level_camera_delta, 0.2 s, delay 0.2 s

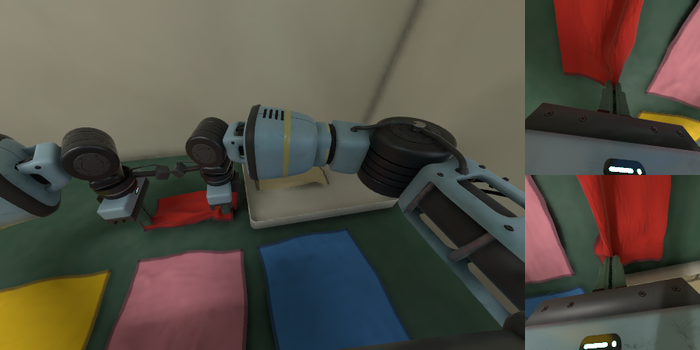R -97 397 273, -1 100 0, -16 0 99, 2. L -290 396 238, 0 100 0, 18 0 -98, 2. Base. Head -5 45. Camera 445, 0 71 71, 100 0 0

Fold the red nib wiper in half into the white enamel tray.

R499458505503500500498 L500458507502500501498
